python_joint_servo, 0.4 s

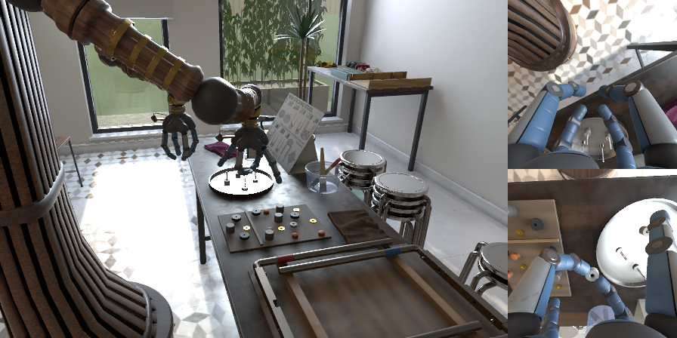R joints 22 57 -97 86 57 -83 25, 621 27 115, -1 0 -100, 73 69 -1, 19, tips 0 -20 162, 131 0 170, 0 19 162, -122 0 174. L joints 85 60 -129 127 42 -82 -19, 397 289 109, 0 0 -100, -26 97 0, 40, tips 0 30 179, 30 0 179, 0 -30 179, -30 0 179. Torso joints 501. Base. Camera 307 -1192 685, 24 88 -40, 97 -26 1
right.servo_j([0.375, 0.987, -1.685, 1.498, 0.997, -1.440, 0.441])
right.gripper.move(0.019)
right.move_thumb(0.000, -0.020, 0.162)
right.move_index(0.131, 0.000, 0.170)
right.move_middle(0.000, 0.019, 0.162)
right.move_ring(-0.122, 0.000, 0.174)
left.servo_j([1.477, 1.045, -2.257, 2.211, 0.739, -1.432, -0.323])
left.gripper.move(0.040)
left.move_thumb(0.000, 0.030, 0.179)
left.move_index(0.030, 0.000, 0.179)
left.move_middle(0.000, -0.030, 0.179)
left.move_ring(-0.030, 0.000, 0.179)
torso.move(0.501)
base.move(0.000, 0.000, 0.000)

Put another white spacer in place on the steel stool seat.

right.servo_j([0.173, 0.944, -1.588, 1.319, 0.957, -1.410, 0.659])
right.gripper.move(0.004)
right.move_thumb(0.000, -0.018, 0.161)
right.move_middle(0.000, 0.017, 0.160)
left.servo_j([1.476, 1.044, -2.257, 2.213, 0.738, -1.434, -0.321])
